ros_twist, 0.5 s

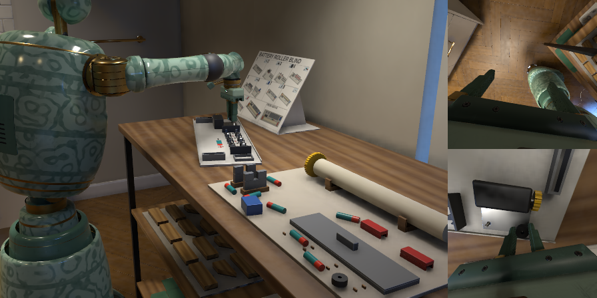R 668 -273 35, 1 0 -100, 47 88 0, 25. L 361 381 128, 0 0 -100, 0 -100 0, 110. Base. Camera -755 -1254 442, 78 56 -30, 58 -81 -1

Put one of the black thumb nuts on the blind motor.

right_twist: {linear: {x: 0.001, y: -0.002, z: -0.012}, angular: {x: 0.00, y: 0.00, z: -1.23}}
right_gripper: {position: 0.014}
left_twist: {linear: {x: 0.000, y: 0.000, z: 0.000}, angular: {x: 0.00, y: 0.00, z: 0.00}}
left_gripper: {position: 0.110}
cmd_vel: {linear: {x: 0.000, y: 0.000}, angular: {z: 0.000}}
